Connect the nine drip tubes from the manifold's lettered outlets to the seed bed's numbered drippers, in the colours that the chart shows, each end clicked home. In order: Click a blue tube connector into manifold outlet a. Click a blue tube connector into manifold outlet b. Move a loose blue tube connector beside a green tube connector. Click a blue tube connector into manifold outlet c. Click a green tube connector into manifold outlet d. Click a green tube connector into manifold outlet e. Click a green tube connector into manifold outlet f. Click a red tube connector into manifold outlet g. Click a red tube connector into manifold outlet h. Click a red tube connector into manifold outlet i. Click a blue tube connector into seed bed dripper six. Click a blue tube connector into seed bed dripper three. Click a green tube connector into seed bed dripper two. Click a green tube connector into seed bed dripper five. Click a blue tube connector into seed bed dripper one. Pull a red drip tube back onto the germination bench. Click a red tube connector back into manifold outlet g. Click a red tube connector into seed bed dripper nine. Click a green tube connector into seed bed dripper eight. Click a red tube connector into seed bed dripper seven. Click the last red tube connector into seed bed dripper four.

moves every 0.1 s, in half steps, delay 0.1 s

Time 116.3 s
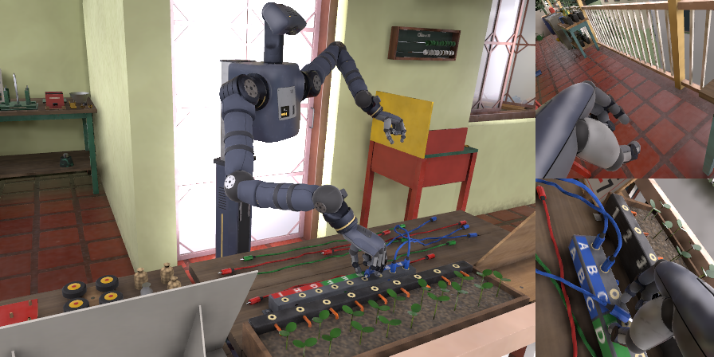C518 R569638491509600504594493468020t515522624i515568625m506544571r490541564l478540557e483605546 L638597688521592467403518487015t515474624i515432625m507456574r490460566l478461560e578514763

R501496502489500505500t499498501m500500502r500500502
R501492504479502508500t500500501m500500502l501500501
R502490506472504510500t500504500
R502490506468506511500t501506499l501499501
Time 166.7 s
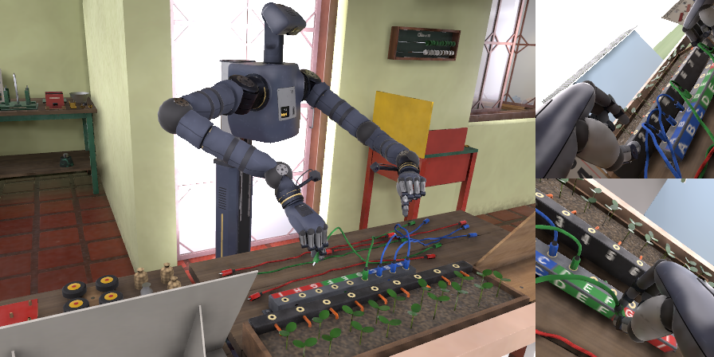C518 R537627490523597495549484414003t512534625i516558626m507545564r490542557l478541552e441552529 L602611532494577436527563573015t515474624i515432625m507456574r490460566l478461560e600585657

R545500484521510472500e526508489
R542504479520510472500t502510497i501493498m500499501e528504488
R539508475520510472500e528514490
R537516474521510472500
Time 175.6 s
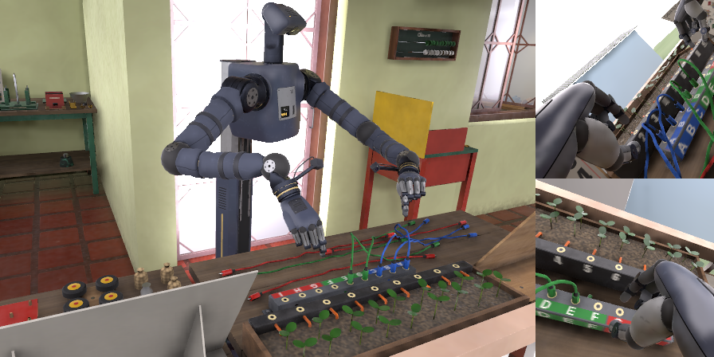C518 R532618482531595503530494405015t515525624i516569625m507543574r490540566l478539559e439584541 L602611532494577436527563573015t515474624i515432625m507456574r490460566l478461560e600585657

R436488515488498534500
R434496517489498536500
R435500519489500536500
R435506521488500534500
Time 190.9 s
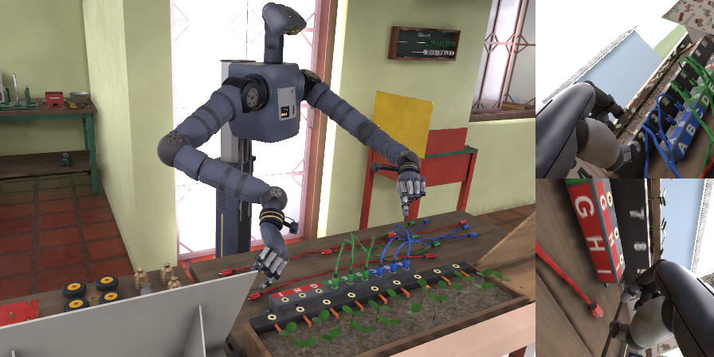C518 R499638474446571455558493419016t515525624i515569625m506543574r490541566l479539560e437577539 L602612532494577436527563573015t515474624i515432625m507456574r490460566l478461560e600585657

R499504502
hold
hold
R499518502500490500500
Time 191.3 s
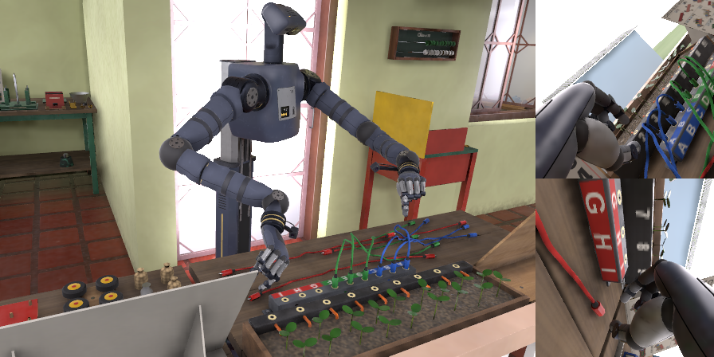C518 R499639474444568453558493419015t515525624i515568625m506543574r490541566l479539560e439580539 L602611532494577436527563573015t515474624i515432625m507456574r490460566l478461560e600585657

R497536505500482500500
R497540503
R500532500500496500500
R502524501
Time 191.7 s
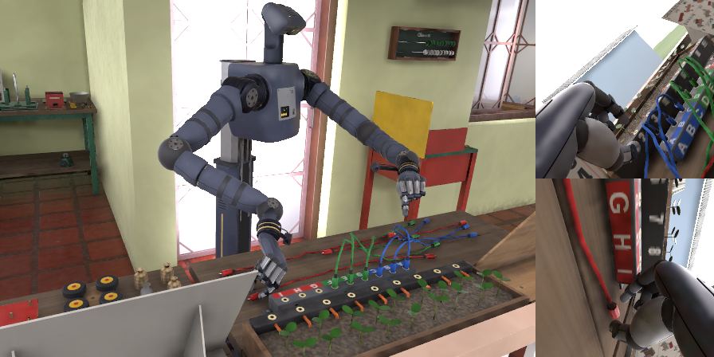C518 R498646475448568449565493424015t515525624i515568625m506543574r490541566l479539560e437580540 L602611532494577436527563573015t515474624i515432625m507456574r490460566l478461560e600585657

R501518502
R498514501
Rt505500501
Rt504504501i500495500
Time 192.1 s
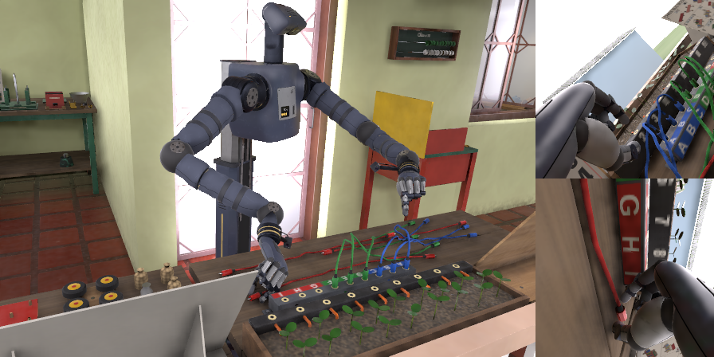C518 R499648475448568448565493424015t511526624i515568625m506543574r490541566l479539560e438583541 L602611532494576436527563573015t515474624i515432625m507456574r490460566l478461560e600585657

hold
Rt504505500i500495500
Rt505507500i501494500
Ri501493500
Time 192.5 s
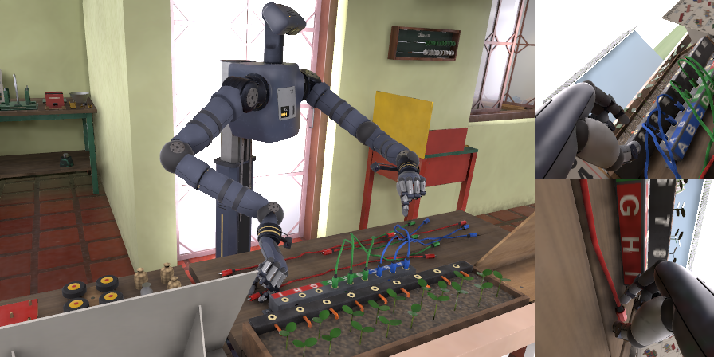C518 R499648475448568448565493425012t510527625i515566626m506543574r490541566l479539560e438583541 L602611532494576436527563573015t515474624i515432625m507456574r490460566l478461560e600585657

Rt504506500i501492500
Rt504506500i501491499
Rt504506500i502489499
Rt504506500i502489499
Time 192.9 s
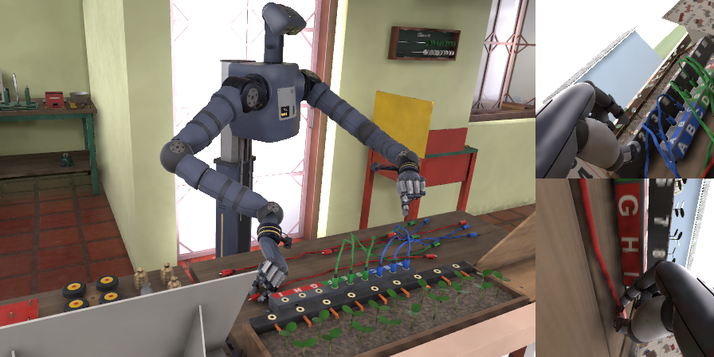C518 R499648474448568448565492425005t512533625i515563627m506544574r490541566l479539560e438583541 L602611532494576436527563573015t515474624i515432625m507456574r490460566l478461560e600585657

Rt503506500i502488498
Rt504505499i502489497
Rt504509497i503485495m500500498r500500498l500501498
Rt504514495i503481493m500500497r500500497l501500497
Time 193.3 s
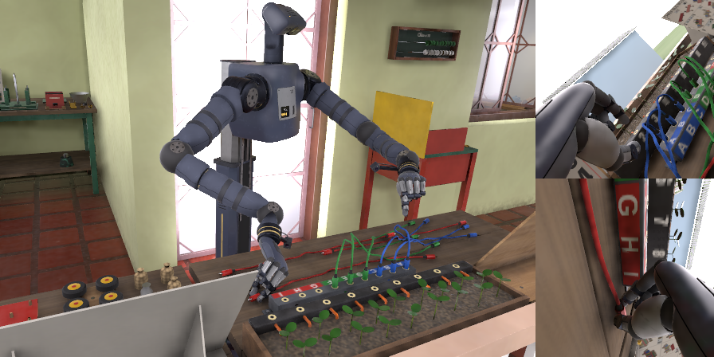C518 R499647474448568448565492425002t512535625i515560627m506544574r490541566l479539560e438583541 L602611532494576436527563573015t515474624i515432625m507456574r490460566l478461560e600585657

Ri503480493m500500497l501500497
Rt504514495m500500497r500500497l501500497
Rm500500497r500500497
Ri504480493m500500497l500500498
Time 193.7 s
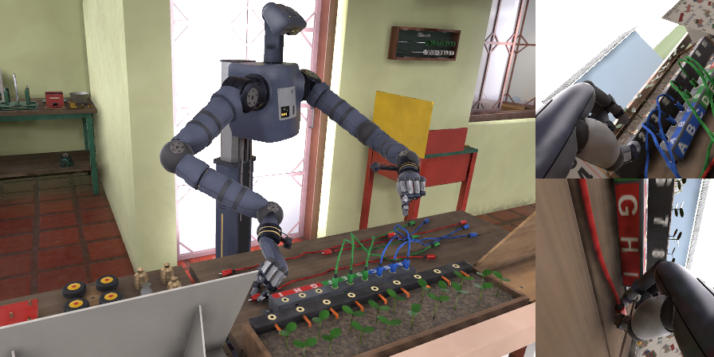C518 R499647474448568448565492425000t512537624i515560627m506544570r490541562l479539556e438583541 L602611532494576436527563573015t515474624i515432625m507456574r490460566l478461560e600585657

Rm500500497r500500497l500500498
hold
Rt503515495i503478492m500500497r500501497l500501498
Rm500500497l500501498e496522516
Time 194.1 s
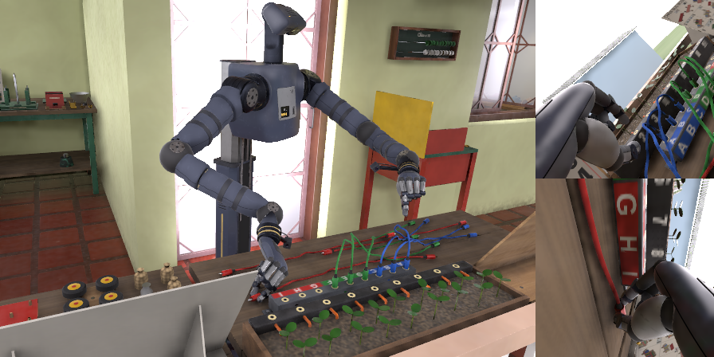C518 R499647474448568447565491425000t513537624i517560627m506544567r490540559l479539554e438583541 L602611532494576436527563573015t515474624i515432625m507456574r490460566l478461560e600585657

Rm500500497r500501498e495536528
Rr500501498l500501499e496538530
Rm500501498l500501499e498540532
R495506503507502494500e494526524
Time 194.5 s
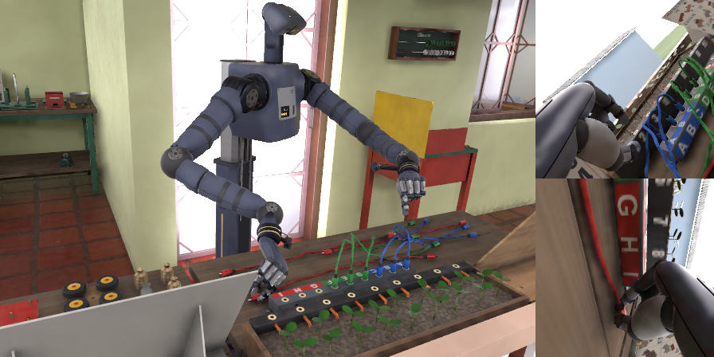C518 R499647474449568448565492425000t513537624i515560627m507544564r490542556l478541552e437588545 L602611532494576436527563573015t515474624i515432625m507456574r490460566l478461560e600585657

R494498502511504487500r499501499
R494484502515504479500
R496468501518506473500
R503454503518506468500t502511497i502484495r500501500l500501500
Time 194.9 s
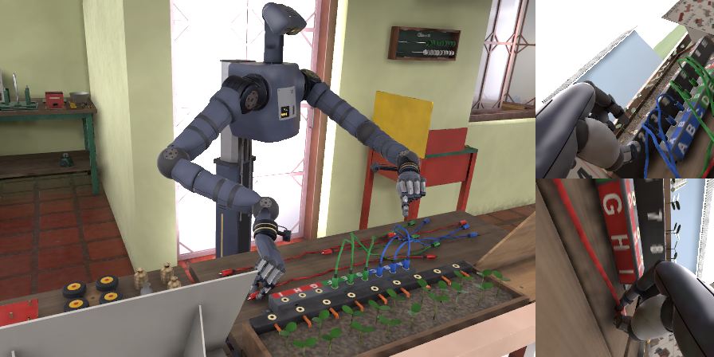C518 R498646475456578455562490422001t513536624i516559627m507545563r490543556l478541551e434589548 L602612532494577436527563573015t515474624i515432625m507456574r490460566l478461560e600585657

R508450508520506468500t502508498i502488497
R513450511520506468500m500500501r500500501l501500501
R518456514518506468500t502510497m500500502
R527462516518506468500r500499501
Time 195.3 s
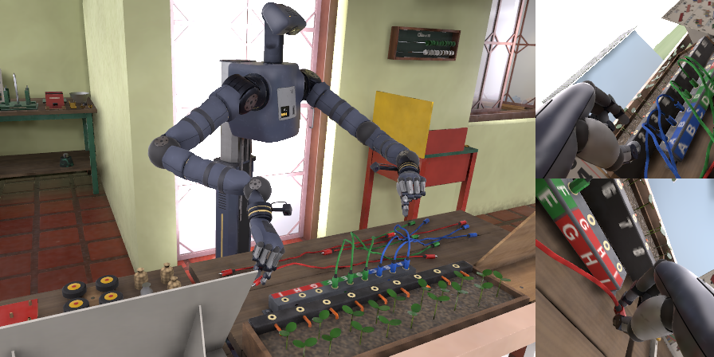C518 R501636477476592469556487418002t513534625i516558627m507545563r490543556l478542551e428581548 L602611532494577436527563573015t515474624i515432625m507456574r490460566l478461560e600585657

R531468517521508470500
R537472513521506470500
R539478506518506468500
R542482501518506468500
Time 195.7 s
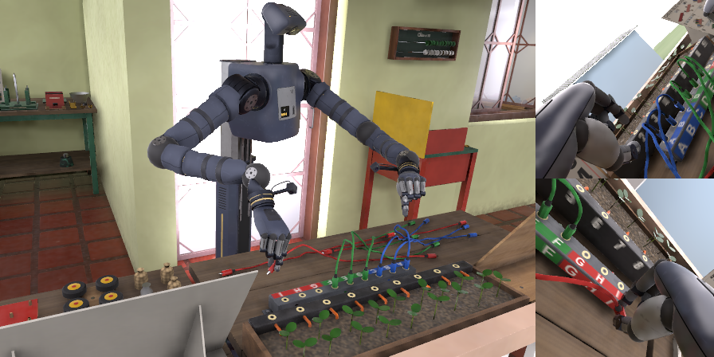C518 R510629481498599484549488414002t513534625i516558627m507545565r490542557l479542552e428582548 L602611532494577436527563573015t515474624i515432625m507456574r490460566l478461560e600585657

R543486497518506468500
R543490491518506468500
R544494486520506468500
R542498480520506468500
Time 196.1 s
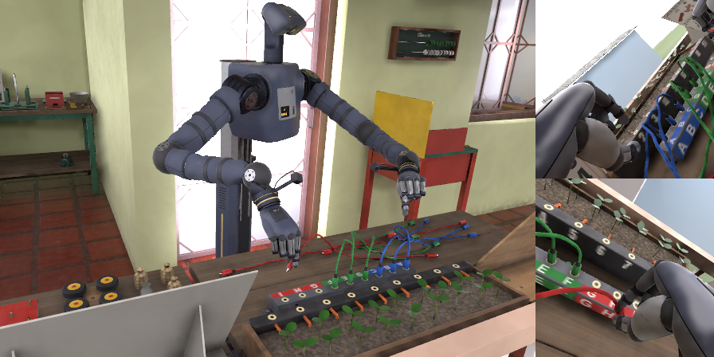C518 R520626480521598498541489410002t513534625i516558627m507545565r490542557l479542552e431585548 L602611532494577436527563573015t515474624i515432625m507456574r490460566l478461560e600585657

R541502477518508468500t502511497r500500501
R538508473518508468500
R536516472518506466500
R528522474518506466500t503512497i502488496r500501499
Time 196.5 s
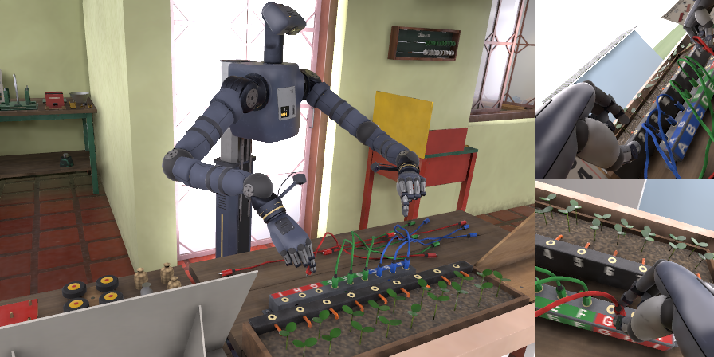C518 R530627475545589511535494406002t512534625i516558627m507545565r490542558l479542552e439590546 L602611532494577436527563573015t515474624i515432625m507456574r490460566l478461560e600585657

R518526481518506468500t503514496i502486495m500500499
R507524488515506471500t503512496i502488496l500500499
R500520494512506476500t502511497i501490497
R498512499509504485500l500500501
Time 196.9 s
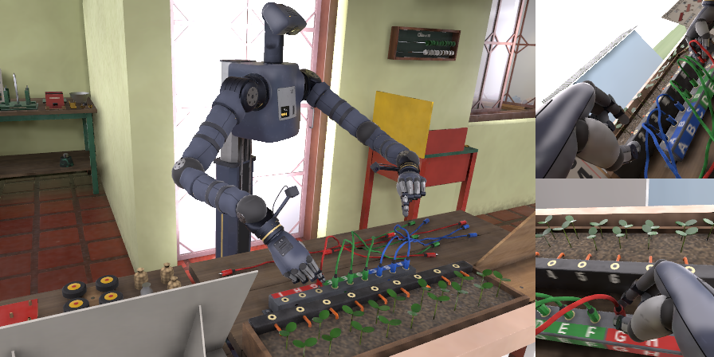C518 R534632471564574519530499405002t512534625i516558627m507545564r490543557l478542551e445597547 L602611532494577436527563573015t515474624i515432625m507456574r490460566l478461560e600585657

Rt503511497m500500501r500500501
hold
hold
hold
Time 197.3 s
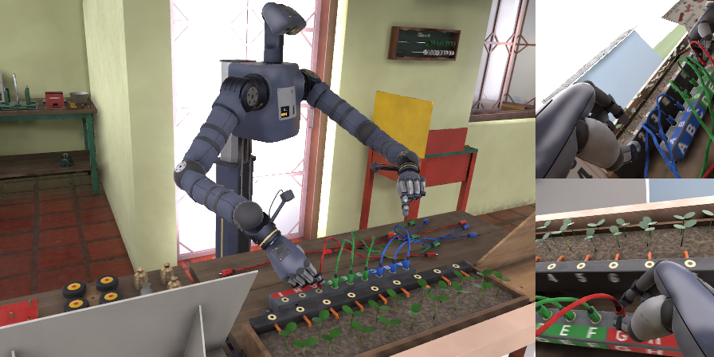C518 R534633471568571520529500404002t513534625i516558627m507545565r490543558l478542553e446599549 L602611532494577436527563573015t515474624i515432625m507456574r490460566l478461560e600585657

hold
hold
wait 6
Rt502512497i502488497
R501502502501500502500r500500499
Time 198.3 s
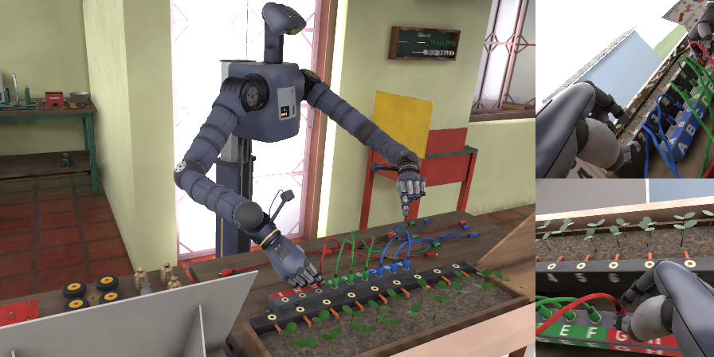C518 R534633471568571520529500404002t513534625i516558627m507545565r490543558l478542553e446599549 L602611532494577436527563573015t515474624i515432625m507456574r490460566l478461560e600585657

R499506502i502488496m500500499l500500499
R500508500
R500510500498500501500
R500510500
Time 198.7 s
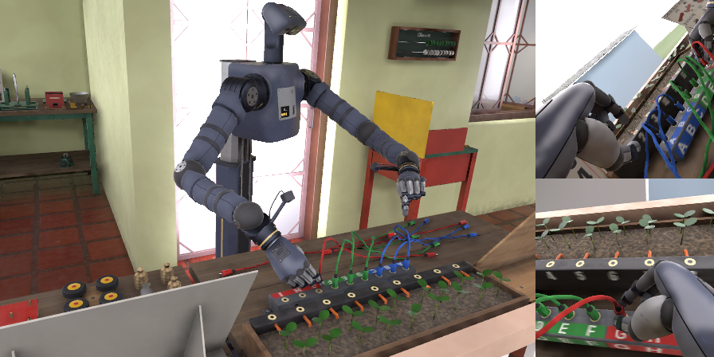C518 R534634472567571520529501404002t512534625i516558627m507545564r490543557l478542552e446599549 L602611532494577436527563573015t515474624i515432625m507456574r490460566l478461560e600585657

Rt503513496i502488496
R501506502500500500500t503515495i502486495m500500499r500500499
Rt503517494i502484495
Rt503518494i503483494
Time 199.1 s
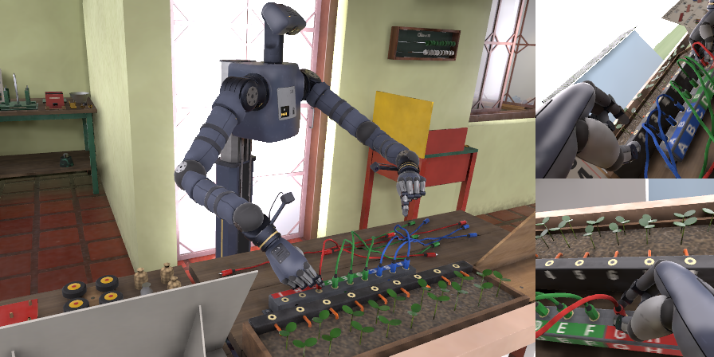C518 R534635472567571520529499404002t513534625i516558627m507545564r490543557l478542552e446599549 L602611532494577436527563573015t515474624i515432625m507456574r490460566l478461560e600585657

Rt503520493i503481493l500500499
Rt503521493i504479492
Rt503520493
hold
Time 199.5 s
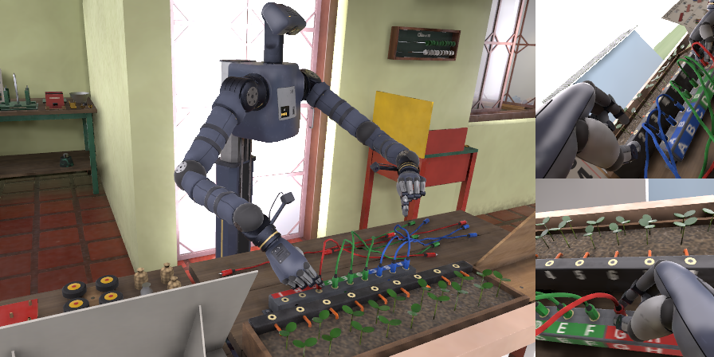C518 R534635472567571520529499404001t513535625i517558627m507545563r490543556l478542551e446599549 L602611532494577436527563573015t515474624i515432625m507456574r490460566l478461560e600585657

Ri497480492
R501502498
Rt506520493
hold
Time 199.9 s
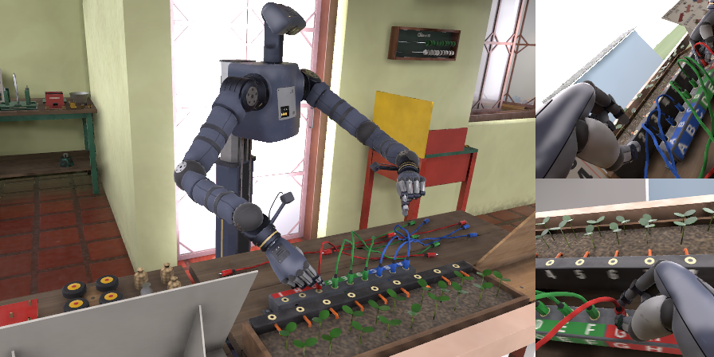C518 R534635472567571520529499404001t510535624i515557627m507545563r490543556l478541551e446599549 L602611532494577436527563573015t515474624i515432625m507456574r490460566l478461560e600585657

Rt508524491i504478491
R498510501498500501500t509534484i507468484
R498514501496500499500t509536482i507465482
R498520501494500500500t508537482
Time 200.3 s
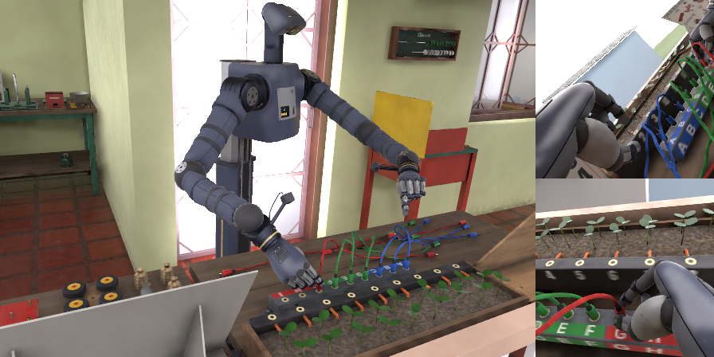C518 R534635471567571519529499404001t512535625i517557627m507545563r490543556l478541551e446599549 L602611532494577436527563573015t515474624i515432625m507456574r490460566l478461560e600585657

R497526503494500500500t508536483
R495530503494500500500
R495536505494500500500
R497534505
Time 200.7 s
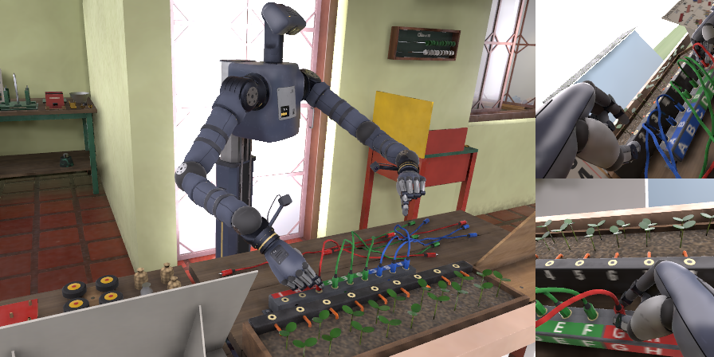C518 R534636472569571515528492404001t514535625i516557627m507545563r490543556l478541551e446601551 L602611533494576436527563573015t515474624i515432625m507456574r490460566l478461560e600585657

Ri507464481
hold
Rt503534483i507463480
hold
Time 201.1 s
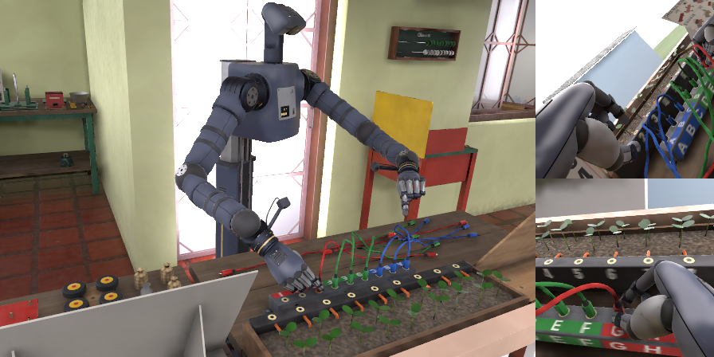C518 R534637472570570513528490405000t516537625i516558627m507545563r490543556l478541551e446602553 L602611532494576436527563573015t515474624i515432625m507456574r490460566l478461560e600585657

hold
R501516502505500505500
R502508499510498506500t501526489i505470487
R502502499512498505500t500509497i501489497
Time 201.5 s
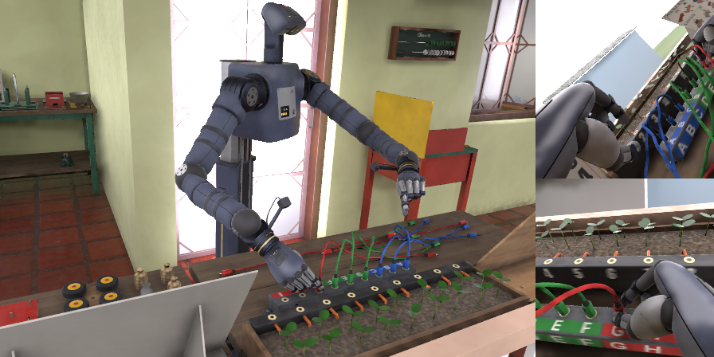C518 R534637472569571514528492404000t516537624i516558627m507545563r490543556l478541551e446602552 L602611532494576436527563573015t515474624i515432625m507456574r490460566l478461560e600585657

R502500499t501499500i500501500
R500500500t501498500i500502500
R500500500502500501500t501498500i500503500
Rt501497500i500504500
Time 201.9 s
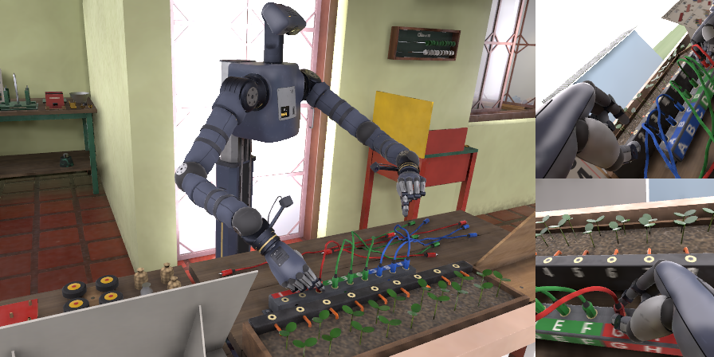C518 R534637471568572518529496404004t515534625i516561627m507545563r490543556l478541551e446601550 L602611532494577436527563573015t515474624i515432625m507456574r490460566l478461560e600585657

Rt500489500i499511498m500498503r500499502l501499504
Rt500491499i499508498m500498505r500498506l501499503
Rt499495500i499504499m500499508r500500505l501498506
Ri500499500r500499503l500499503
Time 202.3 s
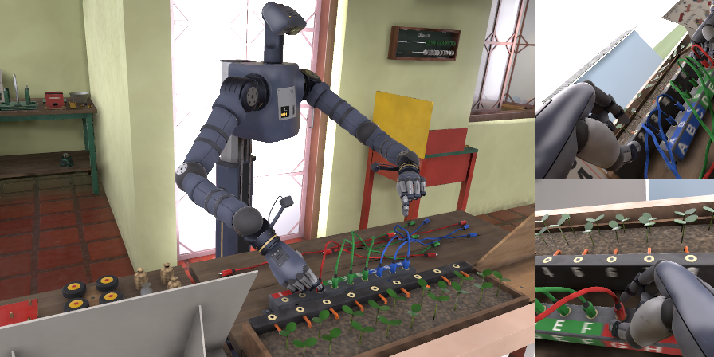C518 R534637471567572518529497404016t516525624i515570625m507543567r490541560l478540554e447600550 L602611532494577436527563573015t515474624i515432625m507456574r490460566l478461560e600585657

Rm500500503r500500502l500500503
Rt500501500m500500502r500500502l500500502
Rm500500502r500500502
Rr500500502l500500502
Rm499501502r500500502
Rr500500502l501500501
Rr500499501e516520512
